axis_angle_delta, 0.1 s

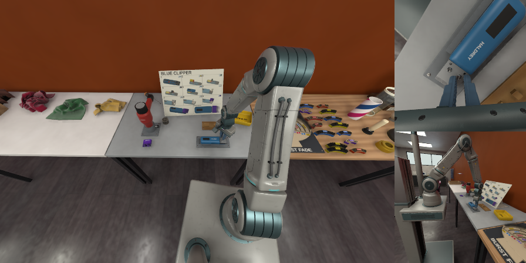R 478 78 41, 1 0 -100, 61 79 0, 12. Base. Camera -4 162 730, 58 10 -81, 16 -99 0

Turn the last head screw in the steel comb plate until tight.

position: -0.1 -0.1 0.0; rotation: 0.00 0.00 -1.00 14.5; gripper: 0.0
base: 0.0 0.0 0.0
